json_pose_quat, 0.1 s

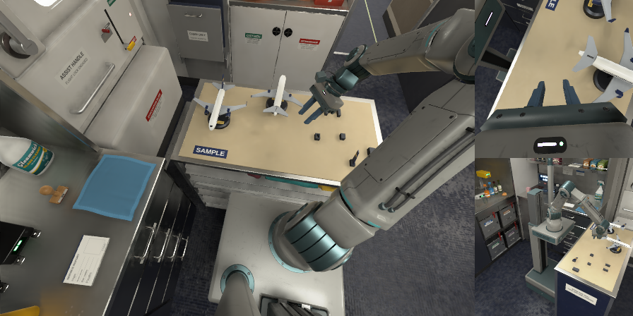R 481 2 140, -23 43 -87, 89 46 0, 36. Base. Camera -14 161 689, 45 9 -89, 19 -98 0
{"arm": {"position": [0.481, 0.002, 0.140], "rotation": [0.215, -0.504, -0.827, -0.128], "gripper": 0.036}, "base": [0.000, 0.000, 0.000]}

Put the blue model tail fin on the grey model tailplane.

{"arm": {"position": [0.468, -0.031, 0.135], "rotation": [0.181, -0.630, -0.741, -0.148]}}
